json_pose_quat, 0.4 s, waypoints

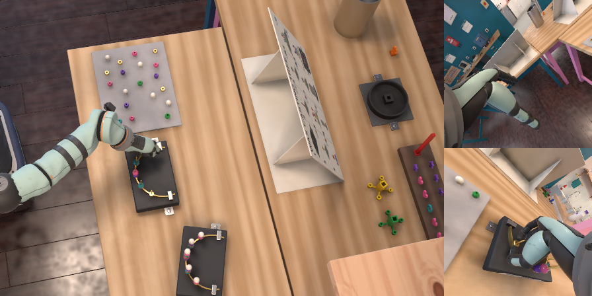R 559 -450 35, 0 0 -100, 89 -46 0, 8, tips 14 24 90, 15 52 92, 5 37 59. L 513 225 315, 0 0 -100, -100 0 0, 81, tips 13 10 103, 18 -89 104, 3 -90 105. Base. Camera 340 -1145 1874, 21 32 -92, 93 -34 9
{"right": {"position": [0.559, -0.450, 0.035], "rotation": [0.002, 0.853, 0.521, 0.000], "gripper": 0.008, "thumb": [0.014, 0.024, 0.090], "index": [0.015, 0.052, 0.092], "middle": [0.005, 0.037, 0.059]}, "left": {"position": [0.513, 0.225, 0.315], "rotation": [0.000, 0.707, -0.707, -0.001], "gripper": 0.081, "thumb": [0.013, 0.010, 0.103], "index": [0.018, -0.089, 0.104], "middle": [0.003, -0.090, 0.105]}, "base": [0.000, 0.000, 0.000]}

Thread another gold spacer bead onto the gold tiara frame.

{"right": {"position": [0.559, -0.449, 0.045], "rotation": [0.001, 0.851, 0.525, 0.000], "gripper": 0.013, "thumb": [0.014, 0.022, 0.090], "index": [0.014, 0.057, 0.092], "middle": [0.005, 0.037, 0.062]}, "left": {"position": [0.513, 0.226, 0.315]}}
